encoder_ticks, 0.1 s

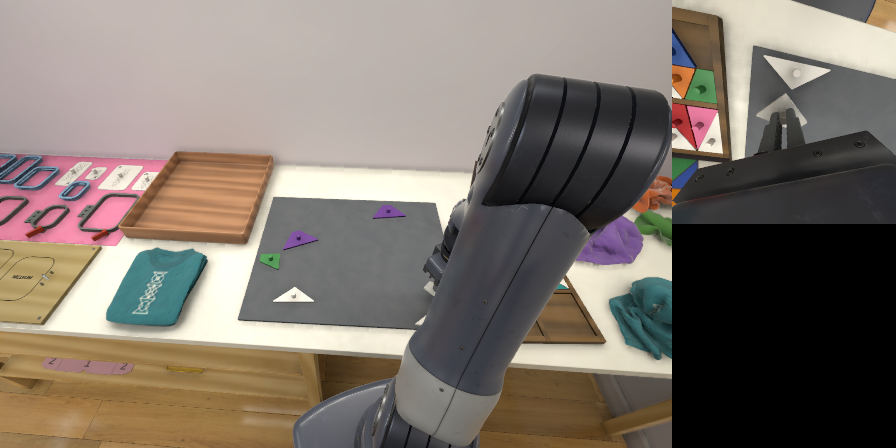R joints 40 25 112 0 42 -50, 317 -213 70, 1 0 -100, -17 99 0, 10. Torso joints 464. Base. Camera 17 131 690, 66 -19 -73, -28 -96 0
2502,2334,3327,2053,2526,1482,10,464,0,0,2048

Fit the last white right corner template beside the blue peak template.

2615,2338,3321,2047,2528,1578,0,464,0,0,2048
